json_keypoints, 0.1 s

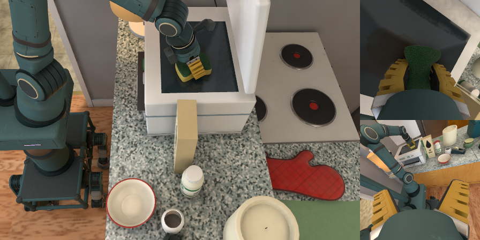R 359 -87 436, -28 86 -43, 95 18 -27, 87. L 74 637 220, -2 37 -93, 95 31 11, 37. Camera 636 525 893, -49 8 -87, 6 100 5
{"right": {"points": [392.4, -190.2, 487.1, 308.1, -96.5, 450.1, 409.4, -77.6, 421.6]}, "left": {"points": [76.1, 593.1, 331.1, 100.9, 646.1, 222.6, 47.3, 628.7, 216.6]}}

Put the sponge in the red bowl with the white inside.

{"right": {"points": [393.0, -189.7, 487.0, 308.6, -96.1, 450.0, 409.9, -77.1, 421.5]}, "left": {"points": [85.7, 580.8, 346.1, 108.9, 633.0, 237.3, 59.4, 617.4, 231.8]}}
